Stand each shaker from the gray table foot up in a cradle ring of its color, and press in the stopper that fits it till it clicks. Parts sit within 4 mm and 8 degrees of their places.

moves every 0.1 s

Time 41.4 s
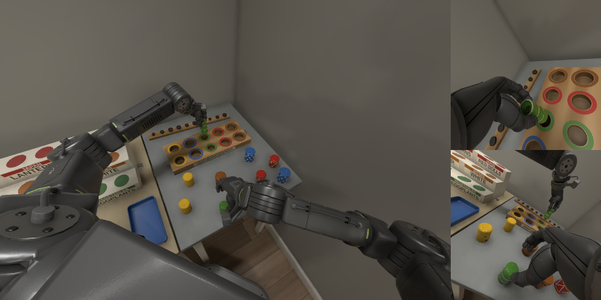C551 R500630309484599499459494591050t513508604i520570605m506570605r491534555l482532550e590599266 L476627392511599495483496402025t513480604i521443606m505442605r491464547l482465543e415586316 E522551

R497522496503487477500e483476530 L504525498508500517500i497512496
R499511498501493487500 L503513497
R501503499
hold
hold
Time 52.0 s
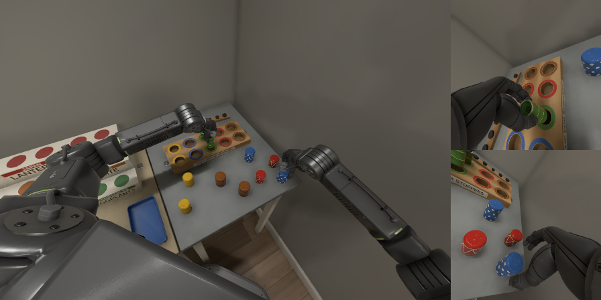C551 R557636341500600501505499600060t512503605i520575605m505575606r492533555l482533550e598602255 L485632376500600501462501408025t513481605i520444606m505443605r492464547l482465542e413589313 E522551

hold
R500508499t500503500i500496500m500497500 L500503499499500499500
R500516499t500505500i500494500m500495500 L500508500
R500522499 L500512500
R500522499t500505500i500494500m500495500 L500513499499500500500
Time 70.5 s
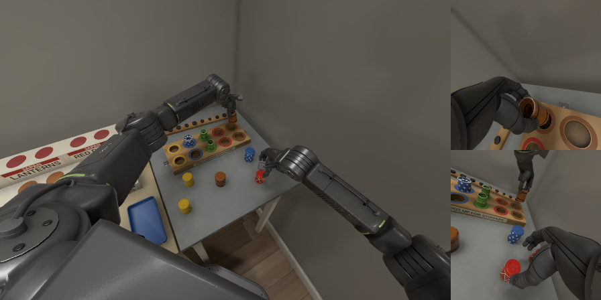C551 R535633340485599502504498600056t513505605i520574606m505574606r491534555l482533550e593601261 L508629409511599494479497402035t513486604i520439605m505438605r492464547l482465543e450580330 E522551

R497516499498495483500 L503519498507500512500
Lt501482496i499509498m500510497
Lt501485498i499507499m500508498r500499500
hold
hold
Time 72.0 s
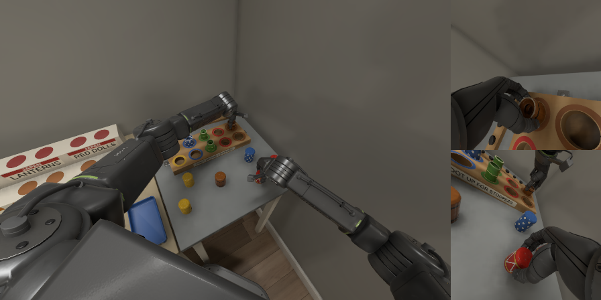C551 R535647341500600500499500600035t513514605i520562606m505561606r491534555l482533550e589603263 L508643410498600501479500402035t513486605i520438605m505438606r492464547l482465543e457584328 E522551

Rt500499500i500494500m500499500
Rt500508499i499496499m500496498 L500500498
R500500499t501517497i499494498m500494497r500500498l501500498
Rt502524494i499492497m500490496
Ri499491498r500500498 Lt501482496i499508498m500509497
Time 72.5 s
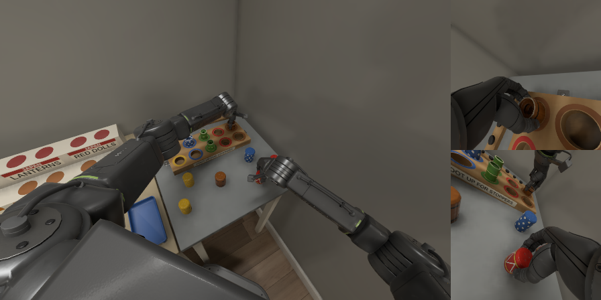C551 R535647341500600500500500600031t513516605i520560605m505559605r491534554l482533549e589603263 L508643410498600501479501402035t513486605i520438605m505438606r492464547l482465543e458584328 E522551

Rt502522494i499489497m499489496r500500498l501500498 Lt501480496i499509498m500510497
Rr500500498 Lt501478495i499511498m500511497
Rr500500498l501500498
R500490499e503494503 L500499498t501489498i499505499m500506498
R500475499500501502500r500500498l500500498e507490505 Lt501500500i499500500m500501500
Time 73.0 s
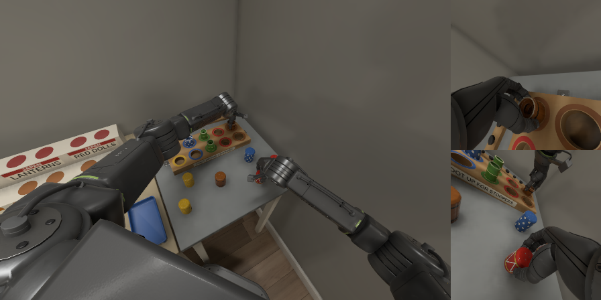C551 R535647341500600500500500600031t513516604i521560605m504559605r492534551l483533546e589603263 L508643410498600501479501402035t513486605i521439605m505438606r492464547l482465543e458584328 E522551

R501459499501503509500e512488502 L500498498t500501500i500499500m500499500e502496502
R502449499503506520500e517492493 Lt500502500i500498500m500498500
R503447499504508529500r500501498l500501499e519496486 L500490498499500499500t500502500i500498500m500498500
R503451501504510534500 L499476498498500496500t500502500i500497500m500497500
R501456503504510537500 L498463499496500490500t500507500i500492500m500491500r500502502l500501502
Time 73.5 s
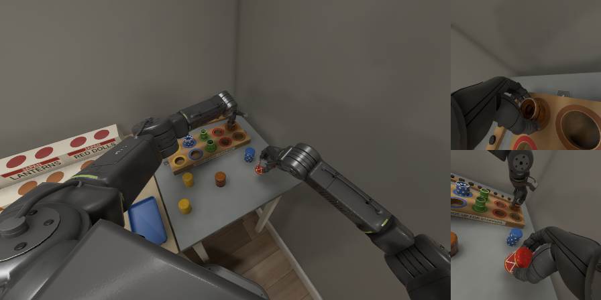C551 R535628341473596505508498600031t513516604i521560605m504559605r492535549l482534544e595600260 L508641409499600500479500402041t513489605i520435605m505435606r492464547l482465543e456583329 E522551

R499461506504510537500 L496457498492500480500i500491500r500501502
R497465507504510537500m501489497r500501499l500501499 L495457493488499473500t500505500r500502506l501502505
R496467508504511537500 L493459483485499468500r500500504l500501502
R495468508504511537500 L493461472485499466500r500501503l501502503
R495468508505511537500 L492463461485500466500r500500502l501501502
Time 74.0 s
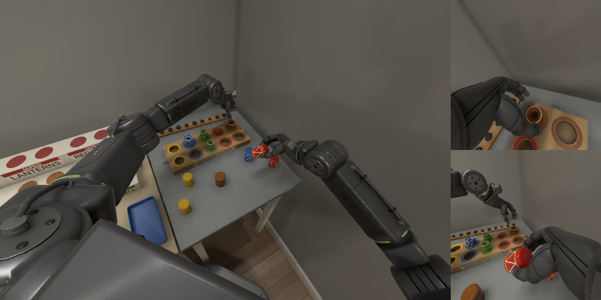C551 R532612344430569517524501597031t513516604i521560605m506559605r492536548l482535543e596605252 L508624405533593485479492403056t513495605i520427605m505427606r492465552l482467547e441581329 E522551

R494469507505511537500 L491465454485500466500l501501502e446512480
R494469507505511537500 L491466450484500466500r500500502e448511477
R493470508504511537500 L492467449484499466500t500499500l500500501
R493470508504511537500 L493468449484500466500
R487475509504510533500 L493468448484500465500r500500501
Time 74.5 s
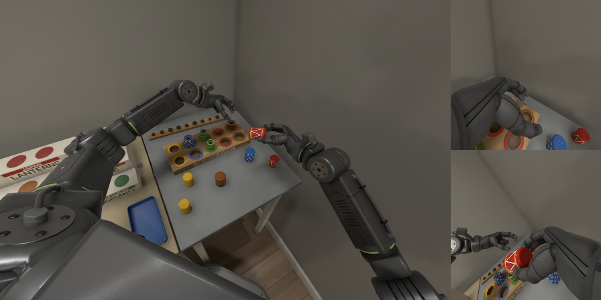C551 R529598349409524533536511593031t513516604i521560605m506559605r492536547l482535543e587614248 L506609386571563469474483405055t513495605i520427605m505427606r492466555l482468549e420586319 E522551

R479483511503508526500 L493469448484500465500l500499501
R478491510502505516500 L494469449484500466500
R484496506 L495470450484500467500
R493498502501501503500 L501475455486500470500
L511483464489500476500
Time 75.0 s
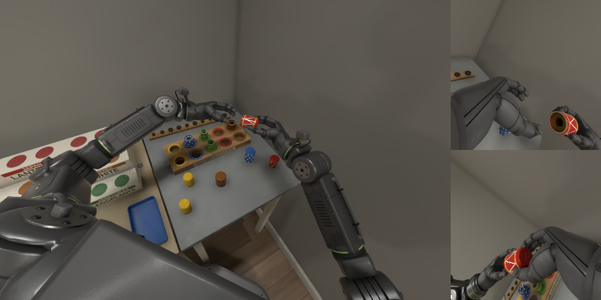C551 R523593353408501539539517591031t513516604i521560605m506559605r492536547l482535543e576620249 L505596365590516461465477409055t513494605i520427605m505427606r492466555l482467550e407592305 E522551

L516491475492500483500
hold
hold
hold
L500499498
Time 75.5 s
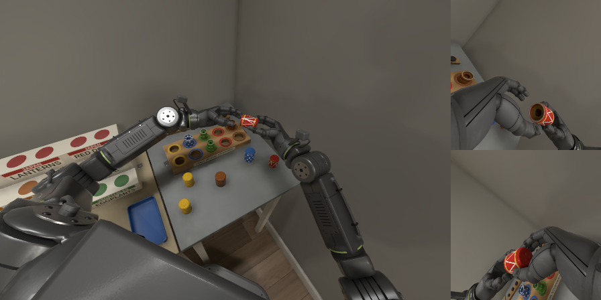C551 R522593353408500540539517591031t513516604i521560605m506559605r492536547l482535543e575620249 L508593359592500460461476411055t513494605i520427605m505427606r492466555l482467550e407597302 E522551

hold
L502499497t500498500i500502500m500503500
L509497495501500502500t500496500i500505500m500505500
L516496491502500504500t500496500
L520496490t500496500i500505500m500505500
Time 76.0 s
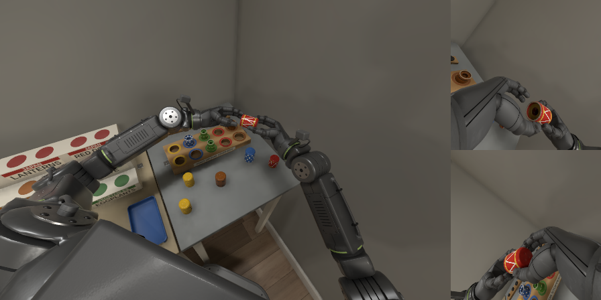C551 R522593353408500540539517591031t513516604i521560605m506559605r492536547l482535543e575620249 L511592358592502460462476411047t513491605i520431605m505431606r492466555l482467550e407596303 E522551

L519498490t500496500i500505500m500506500
L514499492t500496500i500505500m500506500
L508499495t500496500i500505500m500506500
L504499497t500496500i500505500m500506500
Lt500496500i500506500m500506500
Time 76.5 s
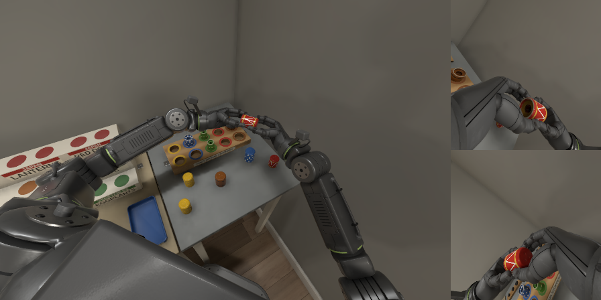C551 R522593353408500540539517591031t513516604i521560605m506559605r492536547l482535543e575620249 L515592356592504460462476411035t513486605i520438606m505439606r492466555l482467550e409595305 E522551

Rt503522494m499489496 Lt500496500i500506500m500501499
Lt500499500i499501500m500502499
Lt500491499i499504499m500506498r500500499l500500499
Lt501484496i499507498m500510497r500500497l500500498
Lm500509497
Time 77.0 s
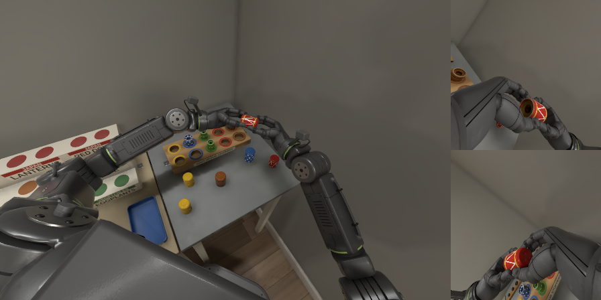C551 R522593353408500539539517591031t513516604i521560605m505558605r492536547l482535543e575620249 L515592356592504460462476411031t513484605i520440605m505440605r492466554l482467549e409595305 E522551

Lt500484496i499508498m500510497l501500498
Lt500485497r500500498l501500498
Lr500500498
R501500498t501511498i499495499m500495498 Lr500500498l500500498
Rt500501500i500500501m500499500 L500499499
R508500496t500499500i500501500m500501500 L494499501501500501500r499500498l500500498
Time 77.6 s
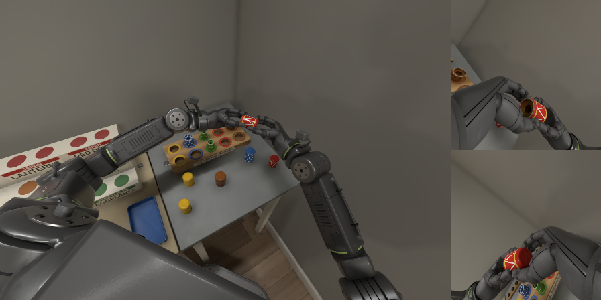C551 R522593353408500540539516591033t513514604i521561606m505559605r492536547l482535543e575620249 L515592356592504460462476411031t513484604i520440605m506441605r492466550l482467546e409595305 E522551

R521501492499500498500t500499500i500502500m500502500e523494493 L483499507
R530507491498499491500t500499500m500502500 L476503516503501507500t500483496i499508498r500500498l500499498
R532516496495497480500t500498500i500503500m500504500 L475509526507501514500t500484497r500499498
R529525502493495470500t500493500i500508500m500510500r500499504l500499503 L478516534511502523500i499507499
R527531507491494465500t500491500i499511500m500513500r500499503 L481521539514501528500l500499499
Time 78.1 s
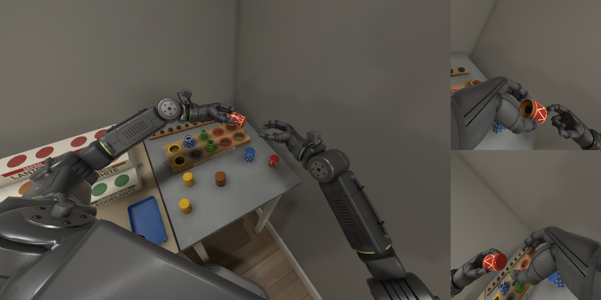C551 R533600352410523536539513591044t513510605i521566605m505566606r492535549l482534544e587615248 L506597365589522460464478409031t512484604i520441605m506441605r492465548l482466544e407592307 E522551

R524532509491493462500t499493500r500497504l501498503 L483524540515501531500t502482496i499508498m499510497r500499499
R523533509490493462500r500498503l500499503 L485524540515501532500t502480495i499509498m499511497
R522532508490494462500l500499503 L485524540516501532500t502478494i499510497m499512496r500499499
R522533508490494462500r500500502l500500503 L486524540516501532500e522485524
R522533509491494462500 L486524540516501532500e524485524
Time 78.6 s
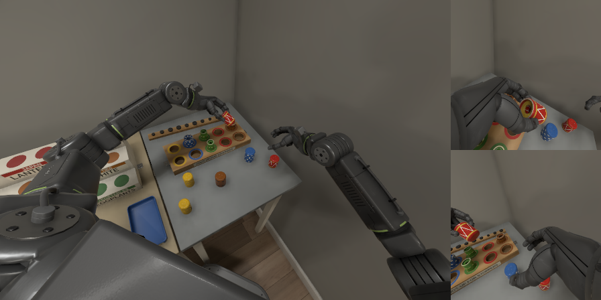C551 R543615355433571522536506593057t512504605i520573605m505574605r492533553l482533549e595604256 L500609383568566468471484406031t512484604i520441605m505441605r492464547l482465543e413585316 E522551

R521533509491494462500r500500501 L487524539516501532500
R518534508491494461500t500501500r500500501 L487526538516501533500
R513535507491494461500r500500501 L489528536516501532500
R508536505491494462500 L492532529516502532500
R502536503491494463500r500501501 L496538520516502532500
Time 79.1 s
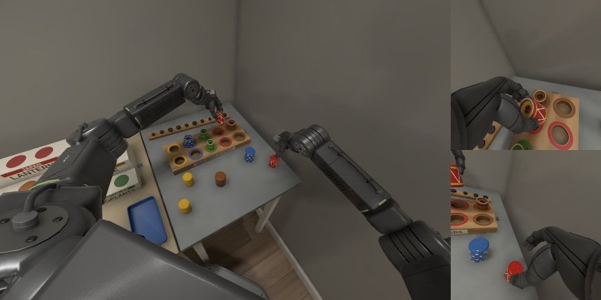C551 R551631358479598506529500596056t512505605i520573605m505574605r492533555l482533550e592597266 L493622398530594485474493404031t512484604i520441605m505441605r492464547l482465543e424581323 E522551

R500529501493496470500 L499541511515502530500
R499518499495497481500 L502540504514501527500
R500507499498499492500 L503531499510501520500
R500501498 L503519497
L503508497503500505500t502481496i499508498m500510497
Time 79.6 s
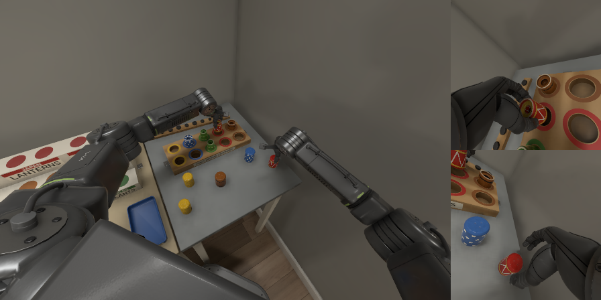C551 R551638358500600500526500597056t512505605i520573605m505574605r492534555l482533550e587595271 L492635401500600499474499403031t512484604i520441605m505441605r492464547l482465543e432584325 E522551

Lt502484497i499507499m500509498
hold
Lt501484497m500509497
R500501499t500503500i500497500m500497500e501497502
R501507499t500505500i500495500m500495500 L501500498503500503500
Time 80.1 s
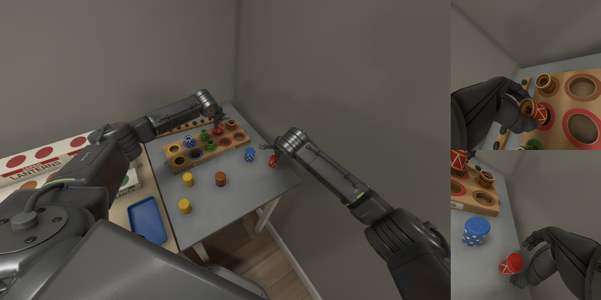C551 R551638358500600500526500597054t512506605i520572605m505573605r492534555l482533550e587595272 L493636401500600500474500403031t513485605i520441605m505441606r492464547l482465543e432584325 E522551

R501515499i500495500m500495500 L501502498505500505500
R501520499t500504500i500495500m500495500 L501504499
R501521499t500504500i500495500m500495500 L501505499503500503500
R500517499t500504500i500495500m500495500 L501504499
R500512499t500504500i500495500m500495500 L501504498
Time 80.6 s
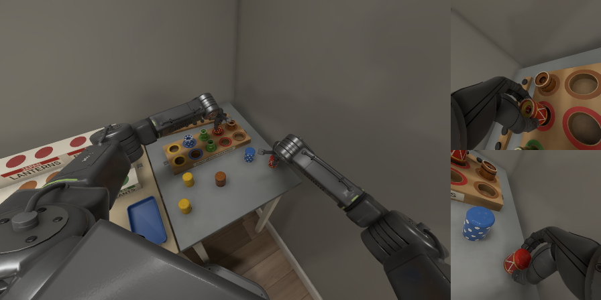C551 R551645358500600500526500597040t513512605i520564605m505565605r492534555l482533550e586597271 L493637401495600505474503403031t513485605i520441605m505441606r492464547l482465543e433585325 E522551

Rt500504500i500495500m500495500 L500506498
Rt500504500i500495500m500495500 L500509498
R500500498t500504500i500495500m500494500 L500511499
Ri500499500m500498500 L501512499
Rt501512498i499496499m500496498r500500499l500500499 L501511499
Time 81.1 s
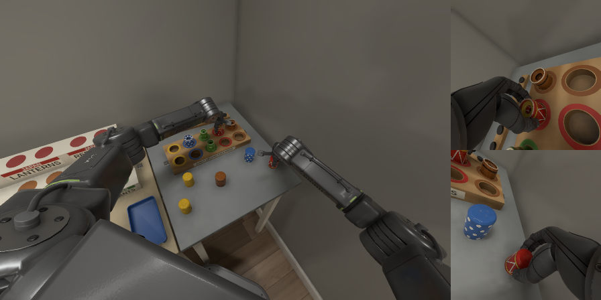C551 R551646358500600500526500597034t512514605i520560605m505560606r492534555l482533550e585598271 L493642401495600505474503403031t513485605i520441605m505441606r492464547l482465543e434587325 E522551

R501500499t502520495i499493498m500493497r500500497l501500498 L500509499
Rt502522494i499491497m500491496 L500506498
Rt502522494i499489497m500489496l501500498 L500503498
Rt501521495r500500498l500500498
Rr500500498
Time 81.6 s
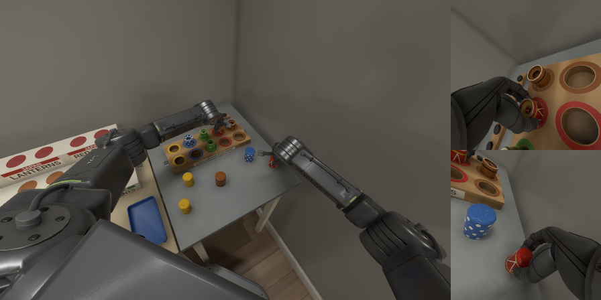C551 R551647359500600500526500597031t513517604i520560605m506560605r492534552l482533547e585598271 L493644401495600505474503403031t513485605i520441605m505441606r492464547l482465543e435588324 E522551

Rr500500498l500500498
Lt501482496i499507498
Rr500500498l500501498 Lt501480496i499508498m500510497
Lt501478495i499509498
R500491499 Lt501489498i499505499m500506498
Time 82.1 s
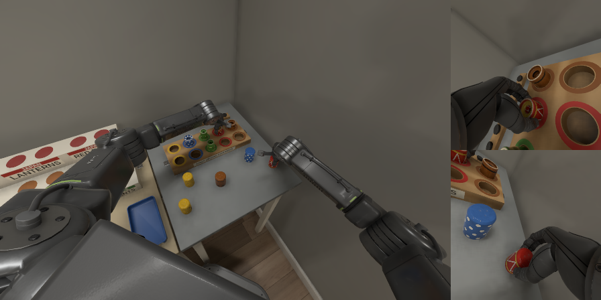C551 R551647359500600500526500597031t513517604i520560605m506560605r492534549l482534544e585598271 L493644401495600505474503403031t512484604i520441605m506441606r492464547l482465543e435588324 E522551

R500476498501500502500r499501498l500501499 L501499499t500501500i499500500m500501500
R501460498502501508500 L501498499i500499500m500499500
R503449498505503519500 Lt500502500i500498500m500499500
R502447497507505528500e524495485 L500490498499500498500t501502500i500498500m500498500e498493502
R498450495508506534500 L500476498498500496500t501503500i500497500m500497500
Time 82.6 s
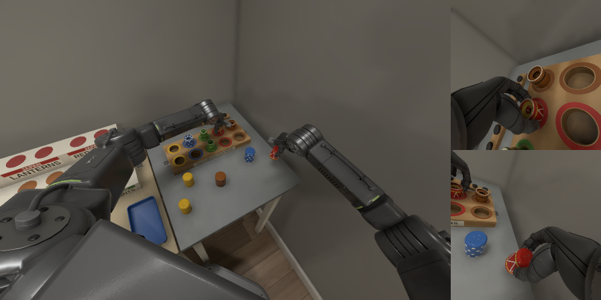C551 R551630358479598506529501596031t513517604i520560605m506560605r491535548l482535543e591596268 L493643401496600504474503403036t513487605i520439605m506438606r492464547l482465543e435588324 E522551

R492455493509506536500 L499463499495500489500t500507500i500491500m500490499r500500502l500500501
R486460491509506536500 L497457499491499481500t500508500i500488500m500488499r500501503l500502505
R482464489509506536500 L498456495487499473500t500505500m500491499r500502506l500501504
R480467489509506536500 L499458487485499468500i500495500r500501503l500501502
R479468489509506537500 L502460477484499466500l501501502
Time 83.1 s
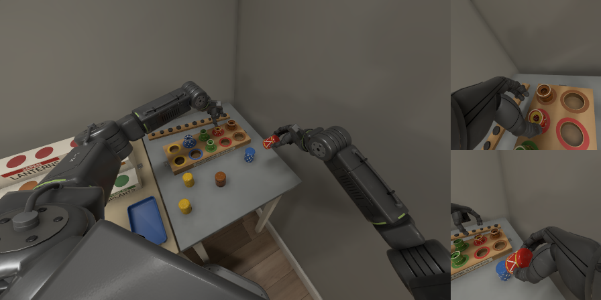C551 R543614355435573521536505593031t513517604i520560605m506560605r491535548l482535543e595601259 L493626398526596489475496403055t513494605i520427606m506427605r492466552l482467547e427583324 E522551

R479469489509505537500 L505463468483499466500r500500502l501501502
R478469488509505537500e489524479 L507464463483499466500
R477469488509506536500e484525480 L508466460483499466500
R476469489509506536500 L508467459483499466500r500500502l500500501
R475470490509506536500t502521494m499489497r500501499l500501499 L508468458483499466500
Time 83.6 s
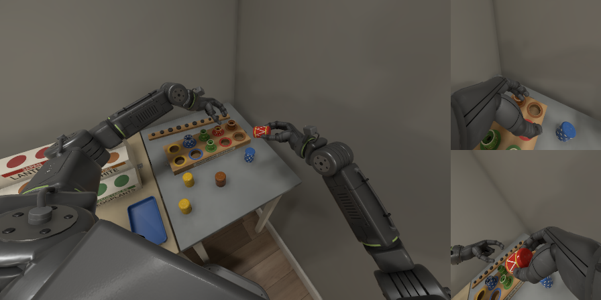C551 R532599352411529534539513591031t512517604i520560605m506560605r491535548l482535543e590611251 L498611383567568470472486405055t513494605i520427606m506427605r492466554l482468549e414584317 E522551

R473475494508505532500 L509468458483499466500e476508478
R470484500507504524500 L510468458482499465500r500500501e479510477
R474492504504503515500 L510469458482499465500
R483497504502502508500 L511470458483499466500
L514474462485499470500
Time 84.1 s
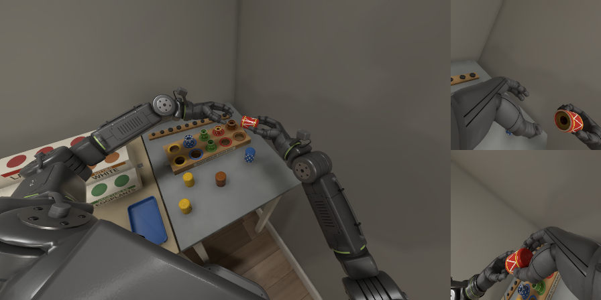C551 R523593353408501540539517590031t513517604i520560605m505560605r491535547l482536543e577619249 L502597366590521461465478409055t513494605i520427606m506427605r492466555l482468550e405588307 E522551

L520482468488499476500
L521490477491500483500
hold
L507498494
hold
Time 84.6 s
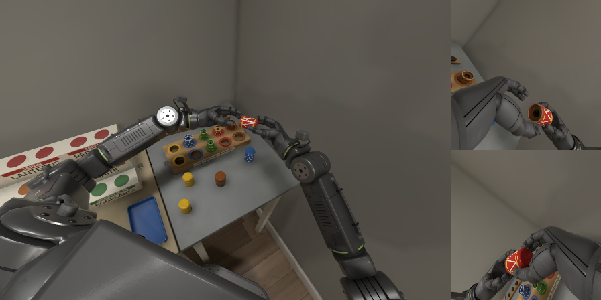C551 R522593353408500540539517590031t513517604i520560605m505560605r491535547l482536543e576620249 L508593359592500460461476411055t513494605i520427606m506427605r492466555l482468550e406594303 E522551

hold
hold
L508501495500500499500t500497500i500502500m500503500
L515502492t500495500i500504500m500505500
L520501490
L519500490t500495500i500504500m500505500
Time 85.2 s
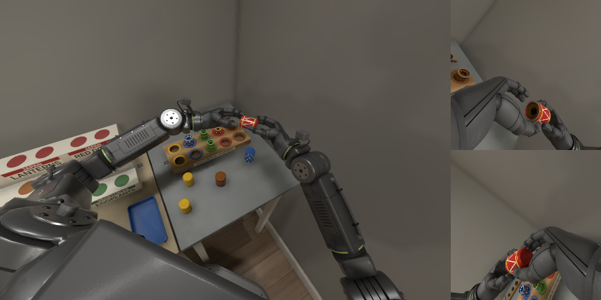C551 R522593353408500540539517590031t513517604i520560605m505560605r491535547l482536543e576620249 L512593358592499460461476411048t513491605i520430606m506431605r492466555l482468550e407596303 E522551

L514499493t500496500i500505500m500505500
L508499495t500496500m500505500
Lt500496500i500505500m500505500
Lt500496500i500505500m500505500
Lt500496500i500506500m500505500
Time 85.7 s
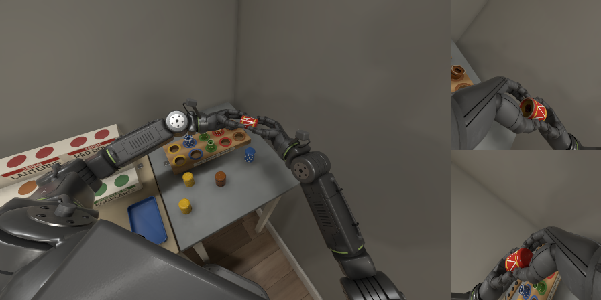C551 R522593353408500540539517590031t513517604i520560605m505560605r491535547l482536543e576620249 L515593356592499460461476411036t513485605i520436606m506438605r492466555l482468550e408596304 E522551

Lt500496500i500506500m500502500
Lt499500500i500502500m500501500
Lt500492499i499504499m500504499r500500499
Lt501484497i499508498m499508498r500500497l500499498
Lt502478494i499511497m499510496l501500498
hold
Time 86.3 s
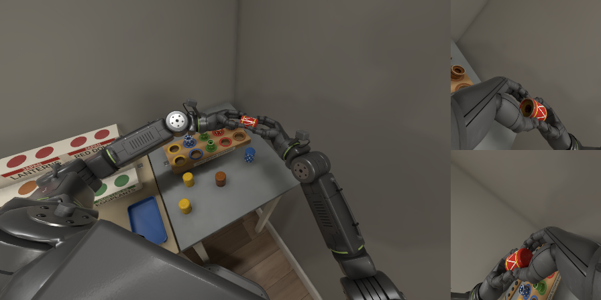C551 R522593353408500540539517590031t513517604i520560605m505560605r491535547l482536543e576620249 L515593356592499460461476411031t513483604i520439605m505440605r492466553l482467548e408596304 E522551

Lt502478494i498512497m500511496r500500498l501500498
Rt501511498i499494499m500494498 Lm500511497r500500498
R502499498t499500500i500499500m500499500 L500499499r500500498l500500498
R508500495501499499500t500499500i500501500m500501500 L494500502r500500498l500500498
R518501490501499497500t500499500i500502500m500502500 L483501507501500501500
R516507486501496491500t500499500i500502500m500502500 L477505514504501507500r500500498l500499498
R503514484501492481500t500498500i500503500m500503500 L478510519508502516500
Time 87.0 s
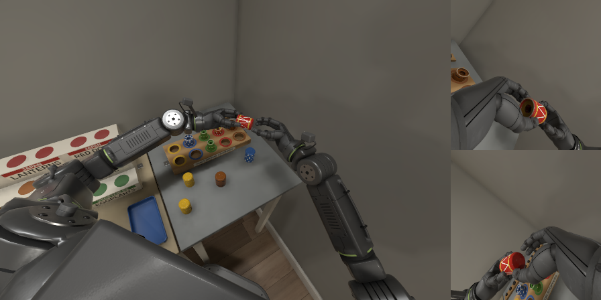C551 R526594351408503539539515591035t513515604i520562605m505562605r491535547l482536543e580619247 L511594358592501460461477411030t513483604i520440605m505440605r492466549l482467545e407595303 E522551

R485522486501488472500t500493500i500509500m500509500r500498502l500499501 L485516523513502524500
R475526488501486467500t500489500i500513500m500513500r500499505l500499503 L489520525516503529500r499499499l500499499
R471527488501485466500r500499504l500499504 L492522525517503531500
R470527488501485465500r500500503l500499503 L493522524517503532500
R469527487501485465500r500501503l501499504 L494522524517503532500e513482522
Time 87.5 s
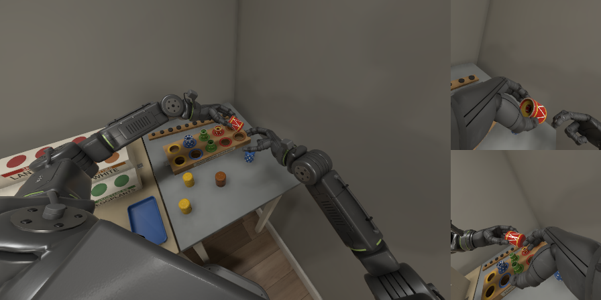C551 R517606345412543522525500597059t512504604i520575605m505575606r491534551l481534546e587613252 L506604368581543460465482408030t513483604i520440605m505440605r491465548l482466543e408587311 E522551

R468527487501485465500r500501503l501499503 L495522524518503532500r500499499e516485521
R468528488501485465500 L496523524518503532500
R468528488501485465500r500500502 L496523523518503532500
R468528488501485466500l500500501e484483532 L497524522517502532500
R468528487501485466500e480482533 L497525521518503532500
